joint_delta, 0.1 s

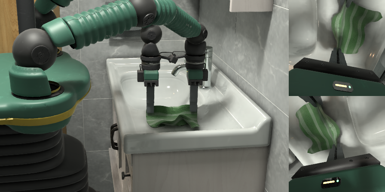R joints -18 70 30 53 -33 66 -123, 567 94 821, 0 -3 -100, 21 98 -3, 5. L joints -13 34 0 121 5 25 1, 415 104 820, -1 -4 -100, -13 -99 4, 5. Torso joints 613. Base. Camera 134 -1317 1376, 17 93 -33, 98 -18 1

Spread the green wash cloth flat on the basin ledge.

R503490501512501498503495 L498490499505500504502495
